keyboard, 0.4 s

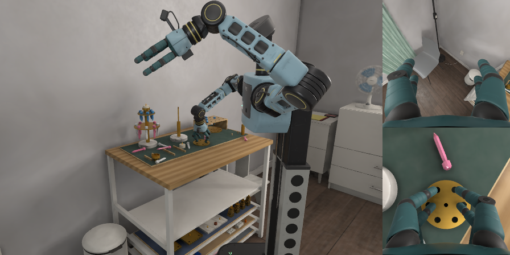R 70 563 1679, 14 90 40, 94 0 -33, 31, tips 19 -24 131, 19 24 131, -19 29 132, -19 -30 132. L -123 39 774, -84 54 1, 1 0 100, 112, tips 19 66 131, 19 -66 131, -19 -66 131, -19 66 131. Base. Camera 606, 0 28 96, 100 0 0

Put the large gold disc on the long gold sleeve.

R> f5 middle 0 -6 -4 ring 0 6 -4
